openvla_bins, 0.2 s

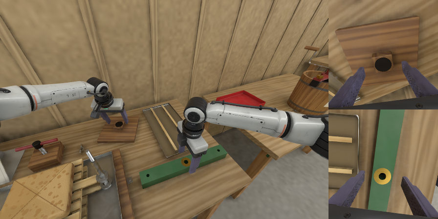R 92 205 544, 0 79 62, 34 58 -74, 85. L -249 62 711, 1 56 83, -100 1 0, 85. Base. Head 0 38. Camera 1298, 0 -79 -61

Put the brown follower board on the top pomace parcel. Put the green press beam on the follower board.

128 140 139 128 128 128 169 128 138 139 128 128 130 170 128 128 128 128 128
